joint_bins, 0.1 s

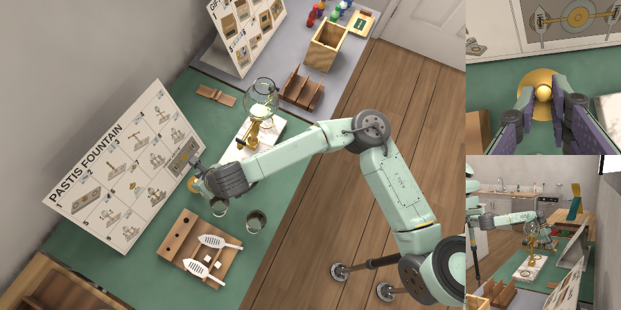R joints 54 101 -88 101 -104 79 69, 841 -63 75, 44 -16 -88, -34 -94 0, 16. Torso joints 618. Base. Camera 668 232 961, 11 -42 -90, -94 -34 4

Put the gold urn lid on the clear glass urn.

131 132 133 128 133 130 124 0 128 128 128 128
